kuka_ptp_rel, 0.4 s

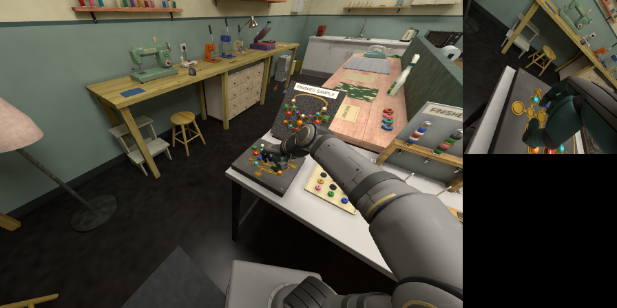R joints -38 -15 -30 113 14 47 -37, 438 89 116, 0 0 -100, 79 61 0, 14, tips 14 21 90, 14 58 92, 5 37 62. Torso joints 407. Base. Head 8 42. Camera 38 170 528, 73 10 -68, 14 -99 0

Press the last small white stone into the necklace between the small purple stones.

PTP_REL {A1 0.02, A2 -0.11, A3 -0.14, A4 0.12, A5 0.14, A6 -0.04, A7 -0.37}
SET_base({forward -2.2, left -16.3, turn_left -1.40})
